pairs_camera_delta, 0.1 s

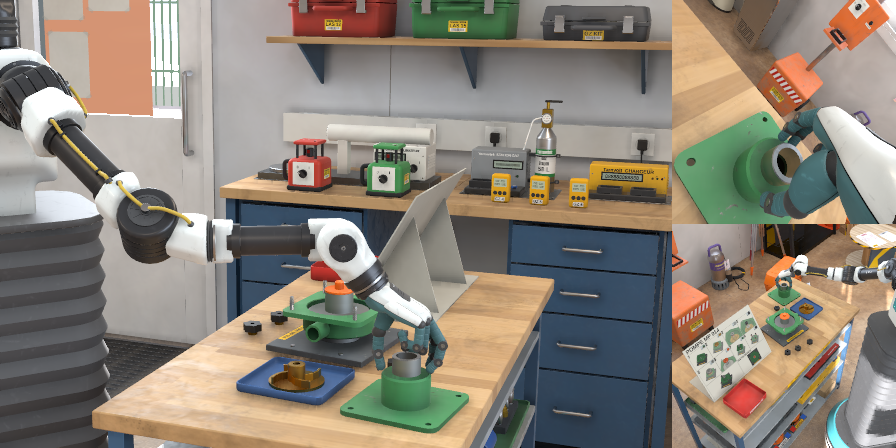R 111 222 1590, -1 98 20, 100 1 -2, 63, tips 15 8 124, 24 86 125, 6 86 125, -10 41 66, -22 39 60. Base. Camera 615, 1 -98 -20

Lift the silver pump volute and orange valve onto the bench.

position x=+0 y=-12 z=-2 grip=+1 thumb thumb_x=+0 thumb_y=+0 thumb_z=+0 index index_x=+0 index_y=+0 index_z=+0 middle middle_x=+0 middle_y=+0 middle_z=+0 ring ring_x=+0 ring_y=+0 ring_z=+0 little little_x=+0 little_y=+0 little_z=+0 | base forward=+0 left=+0 turn_left=+0.0
